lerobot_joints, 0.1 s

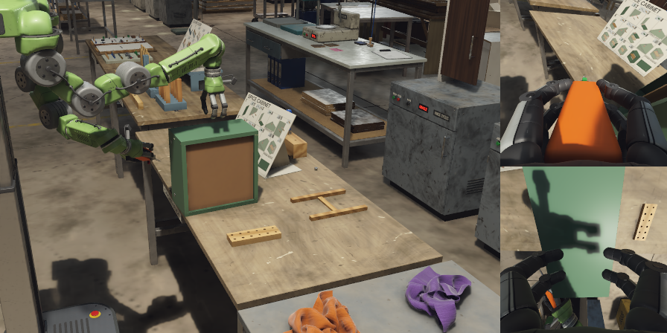R joints -14 43 51 16 125 142 -136, 648 -63 359, 1 0 -100, 8 -100 0, 55, tips 18 -35 135, 18 36 136, -18 36 136, -18 -36 136. L joints -57 -32 63 59 75 131 -23, 404 81 180, 56 65 -52, 82 -52 24, 34, tips 19 26 146, 18 -24 146, -18 -25 146, -18 26 146. Torso joints 829. Base. Camera 116 -1991 988, 30 87 -39, 94 -33 0
{"right_j1.pos": -13.5, "right_j2.pos": 43.1, "right_j3.pos": 50.8, "right_j4.pos": 16.3, "right_j5.pos": 124.6, "right_j6.pos": 141.5, "right_j7.pos": -136.4, "right_grip.pos": 43, "right_thumb_x.pos": 18.3, "right_thumb_y.pos": -35.1, "right_thumb_z.pos": 135.0, "right_index_x.pos": 18.4, "right_index_y.pos": 35.5, "right_index_z.pos": 135.8, "right_middle_x.pos": -18.4, "right_middle_y.pos": 35.7, "right_middle_z.pos": 135.7, "right_ring_x.pos": -18.4, "right_ring_y.pos": -35.7, "right_ring_z.pos": 135.7, "left_j1.pos": -57.0, "left_j2.pos": -32.4, "left_j3.pos": 63.3, "left_j4.pos": 59.0, "left_j5.pos": 74.8, "left_j6.pos": 130.5, "left_j7.pos": -22.6, "left_grip.pos": 27, "left_thumb_x.pos": 19.1, "left_thumb_y.pos": 25.8, "left_thumb_z.pos": 145.8, "left_index_x.pos": 18.4, "left_index_y.pos": -24.4, "left_index_z.pos": 146.0, "left_middle_x.pos": -18.4, "left_middle_y.pos": -25.0, "left_middle_z.pos": 145.9, "left_ring_x.pos": -18.4, "left_ring_y.pos": 26.1, "left_ring_z.pos": 145.9, "t1.pos": 829.3, "forward.pos": 0.0, "left.pos": 0.0, "turn_left.pos": 0.0}

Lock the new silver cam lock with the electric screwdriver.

{"right_j1.pos": -13.5, "right_j2.pos": 43.0, "right_j3.pos": 50.9, "right_j4.pos": 16.3, "right_j5.pos": 124.6, "right_j6.pos": 141.5, "right_j7.pos": -136.4, "right_grip.pos": 43, "right_thumb_x.pos": 18.3, "right_thumb_y.pos": -34.7, "right_thumb_z.pos": 134.9, "right_index_x.pos": 18.4, "right_index_y.pos": 35.8, "right_index_z.pos": 135.9, "right_middle_x.pos": -18.4, "right_middle_y.pos": 36.2, "right_middle_z.pos": 135.6, "right_ring_x.pos": -18.4, "right_ring_y.pos": -36.1, "right_ring_z.pos": 135.6, "left_j1.pos": -66.8, "left_j2.pos": -36.5, "left_j3.pos": 64.9, "left_j4.pos": 59.5, "left_j5.pos": 68.0, "left_j6.pos": 129.3, "left_j7.pos": -26.1, "left_grip.pos": 15, "left_thumb_x.pos": 18.7, "left_thumb_y.pos": -5.6, "left_thumb_z.pos": 131.9, "left_index_x.pos": 19.4, "left_index_y.pos": 18.5, "left_index_z.pos": 122.1, "left_middle_x.pos": -17.4, "left_middle_y.pos": 18.0, "left_middle_z.pos": 123.9, "left_ring_x.pos": -17.4, "left_ring_y.pos": -17.9, "left_ring_z.pos": 121.9, "t1.pos": 829.3, "forward.pos": -0.1, "left.pos": -0.1, "turn_left.pos": 0.0}
